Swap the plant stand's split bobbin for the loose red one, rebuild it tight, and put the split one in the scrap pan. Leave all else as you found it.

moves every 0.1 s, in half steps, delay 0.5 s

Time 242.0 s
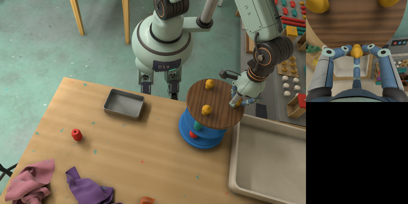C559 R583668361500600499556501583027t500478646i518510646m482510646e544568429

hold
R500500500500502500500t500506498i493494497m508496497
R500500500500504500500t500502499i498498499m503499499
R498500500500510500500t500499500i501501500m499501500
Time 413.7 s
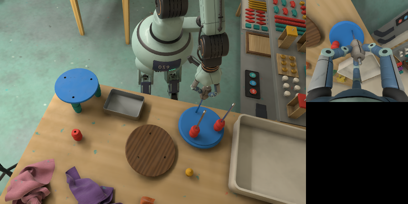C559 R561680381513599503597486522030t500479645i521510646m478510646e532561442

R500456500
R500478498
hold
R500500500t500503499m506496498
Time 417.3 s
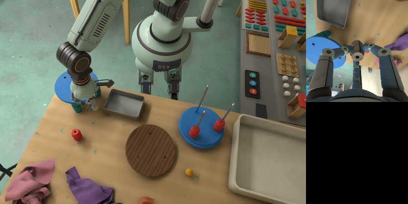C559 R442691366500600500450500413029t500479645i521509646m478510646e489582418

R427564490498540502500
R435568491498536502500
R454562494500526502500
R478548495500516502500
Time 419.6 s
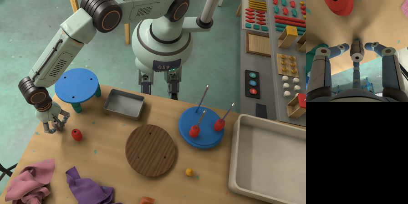C559 R406725361499600500405499468049t500468646i528515646m471516646e463617408

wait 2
R500478500
R502454498500496500500
R508438497500470500500
R517436492500440500500
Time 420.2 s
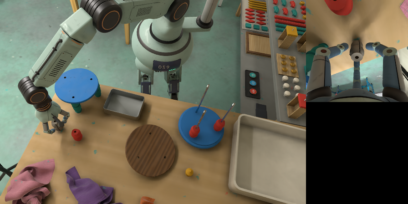C559 R405725361499600500405499468050t500467647i529516646m471516646e463617408

R530446486500416500500
R541458479500400500500
R548472476502394500500
R550482477502392500500
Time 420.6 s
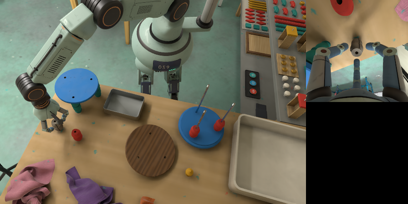C559 R406716360499600500409499459050t500467647i529516646m471516646e465612410

R554492475500390500500
R554504475500394498500
R548522476502402500500
R539540479500410500500
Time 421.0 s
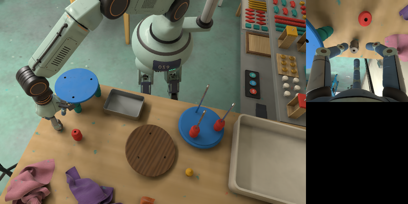C559 R414707357498600500457499410050t500467647i529516646m471516646e471604409

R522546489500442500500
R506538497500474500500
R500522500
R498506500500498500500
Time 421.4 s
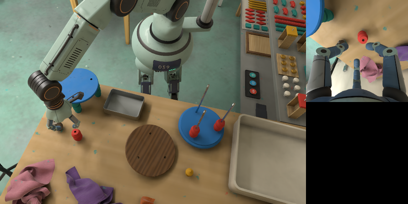C559 R426708351498600500535500406050t500467647i529516646m471516646e477601406

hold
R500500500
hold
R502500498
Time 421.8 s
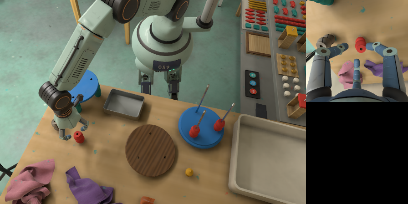C559 R429716350499600500560500420050t500467647i529516646m471516646e477605404

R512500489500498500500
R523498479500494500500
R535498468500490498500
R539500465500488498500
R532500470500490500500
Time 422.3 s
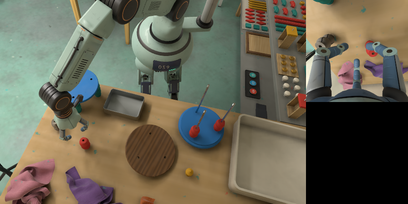C559 R429716350499600500560500420050t500467647i529516646m471516646e477605404

R523500479500494500500
hold
R503500496
hold
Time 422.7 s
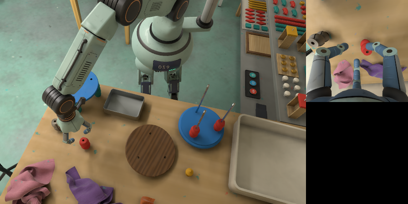C559 R433715345499600499564500423050t500467647i529516646m471516646e480605402

hold
R500522500
R500542500
R500548500
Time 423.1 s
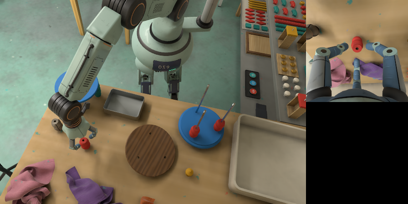C559 R438715341499600500567500426050t500467647i529516646m471516646e482606400

R500540500498498500500
R500522500
R500506502500500500500
hold
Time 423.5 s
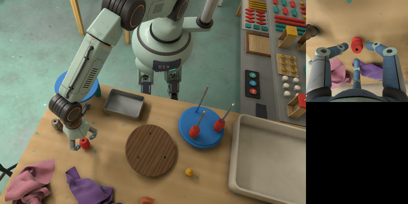C559 R438720340499600500567500426050t500467647i529516646m471516646e481609399

hold
Rt500506500i496498500m505498500
Rt500512500i490495500m510495500
Rt500511500i490495500m510495500
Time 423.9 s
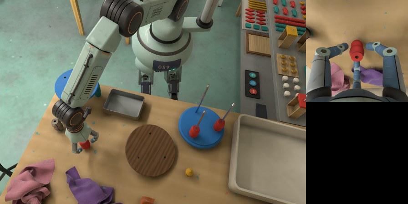C559 R438725340500600499568500426050t500467647i529516646m471516646e480612398

Rt500505500i492495500m504498500
Ri496498500m501499500
Rt500504498i498498498m504498498
Rt500507497i495497497m508495497
Rt500506498i496497498m506496498
hold
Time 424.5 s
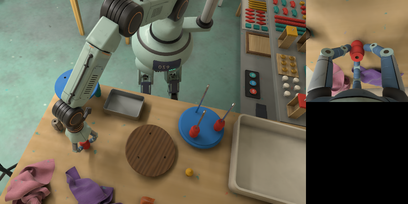C559 R438725341500600499568500426031t500478647i521512647m479512647e480612398

hold
Rm506496497
Ri495497498
hold
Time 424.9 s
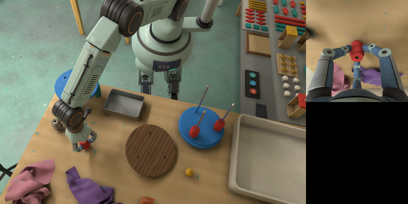C559 R438725341500600499568500426030t500478646i520512646m480512646e480612398

Rm505495498
hold
hold
R504482501
R510460503500498500500
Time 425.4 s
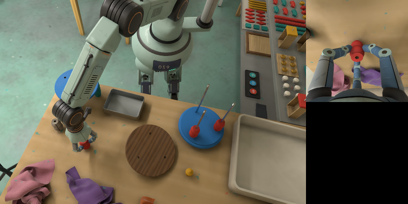C559 R438725341500600499568500426029t500478647i520512646m480512646e480612398

R531442510500492500500t500506498i495496498m506495497
R556432520500486500500
R571430524500484500500m507495497
R579432525500482500500t500507497i494496497
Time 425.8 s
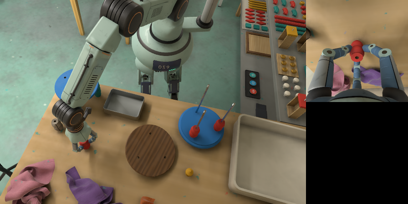C559 R438725341500600499568500426030t500478647i520512646m480512646e480612398

R583436528502480498500
R583438528502478498500
R585438528502478498500
R585440528500478498500
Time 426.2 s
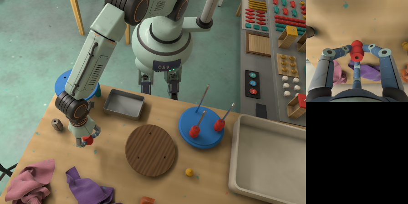C559 R447712343499600499573500432029t500478647i520512646m480512646e489596403

R587442530500476500500
R589442530502474500500
R589442528502474498500
R589444528502474498500
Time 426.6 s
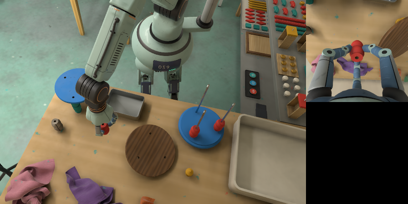C559 R465698349499600499583500444029t500479646i520512646m480512646e501581412

R589446530500474498500
R589446530500474498500
R591446529502474498500
R591448529502474498500
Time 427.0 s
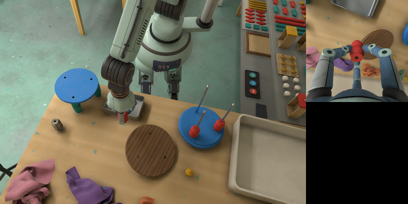C559 R484685356499600499591500460029t500479646i520512646m480512646e513570423

R593450529500474500500m507494497
R593452531500476500500
R595452531500476498500
R595454531502478498500
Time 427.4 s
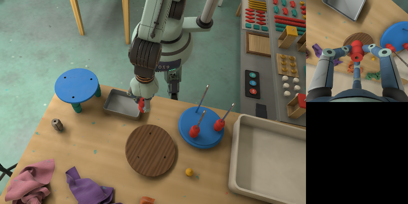C559 R504673363499600499598500478029t500479646i520512646m480512646e522563436

R593458531502480498500
R595462529500480498500
R597470531500482498500
R593478531502484498500
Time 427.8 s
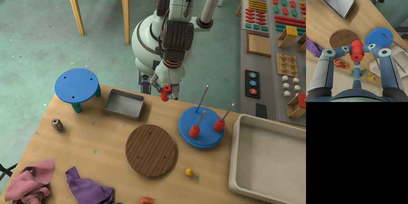C559 R524662369499600498600501497029t500479646i520512646m480511646e527559449

R579494525502486498500
R556512516500490498500
R533526509
R514532504500498498500
